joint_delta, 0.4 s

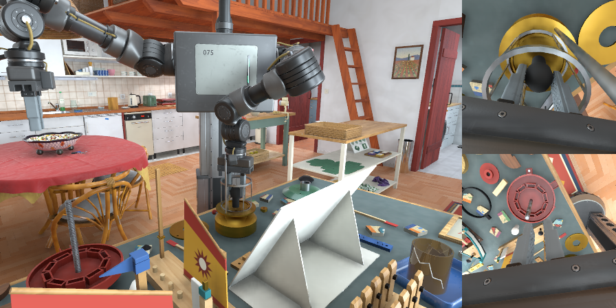R joints 131 56 -131 102 -79 21 26, 482 -444 401, 0 0 -100, -97 -23 0, 15. L joints 85 -12 -122 121 -66 -20 14, 271 32 136, 0 0 -100, -46 -89 0, 36. Torso joints 901. Base. Camera 1167 -105 490, -96 13 -24, 14 99 0

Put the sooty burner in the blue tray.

R500500500500500500500500 L588501575576481574569464 B500500500
